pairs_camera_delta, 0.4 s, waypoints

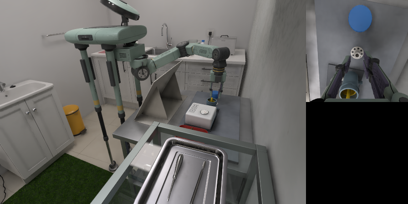R 385 -47 1001, 6 88 48, 96 9 -28, 34. Base. Camera 544, -6 -88 -48

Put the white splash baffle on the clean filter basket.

position x=+1 y=+13 z=+8 rotation rx=+0.0 ry=+0.1 rz=-0.1 grip=-6
